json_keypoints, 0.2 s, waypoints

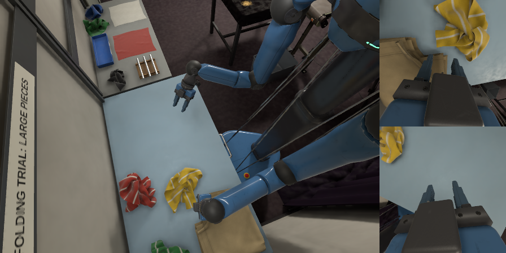R 472 -271 984, 49 29 -82, 56 -83 4, 47. L 541 219 932, 14 -16 -98, -29 -95 12, 48. Base. Camera 556 224 1826, -10 -39 -91, -94 34 -4
{"right": {"points": [412.6, -306.0, 1081.9, 453.2, -243.4, 982.1, 490.6, -299.0, 985.0]}, "left": {"points": [523.9, 238.8, 1049.3, 530.8, 186.7, 936.2, 550.5, 251.4, 928.1]}, "base": [0.0, 0.0, 0.000]}

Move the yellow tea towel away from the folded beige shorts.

{"right": {"points": [412.4, -305.3, 1083.1, 453.2, -243.4, 982.9, 489.9, -299.4, 985.7]}, "left": {"points": [538.5, 235.3, 1035.5, 534.0, 191.4, 918.8, 569.5, 249.3, 915.5]}, "base": [-0.2, 0.3, 0.000]}
